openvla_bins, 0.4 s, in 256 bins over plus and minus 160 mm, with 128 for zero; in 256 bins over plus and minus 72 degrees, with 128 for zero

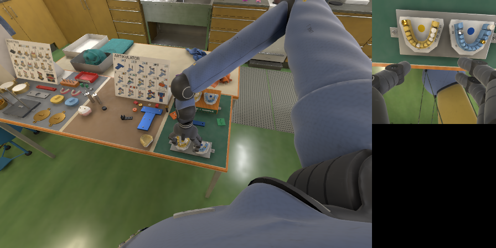R -3 110 782, -1 62 79, 97 20 -14, 81, tips 0 -53 177, 15 51 178, -15 51 179. Base. Head -20 52. Camera 786, 0 -61 -79

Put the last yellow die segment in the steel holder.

122 110 74 128 128 128 159 128 127 128 128 129 128 128 129 128 128 128 128 128 128
